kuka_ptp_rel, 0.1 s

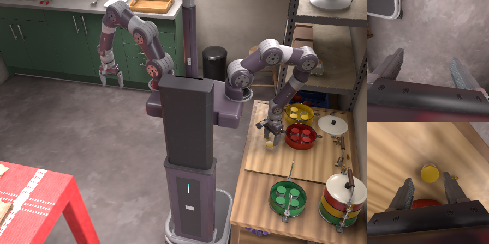R joints 72 50 43 114 0 -28 -31, 117 -367 82, 0 0 -100, 66 75 0, 60. L joints 72 23 29 102 0 26 -72, 173 528 267, 0 0 -100, 0 100 0, 94. Torso joints 881. Base. Camera -1248 -347 1396, 71 24 -67, 27 -96 -5

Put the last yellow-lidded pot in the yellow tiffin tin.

R: PTP_REL {A1 -0.50, A2 2.21, A3 0.39, A4 -2.07, A5 0.00, A6 -0.54, A7 0.50}
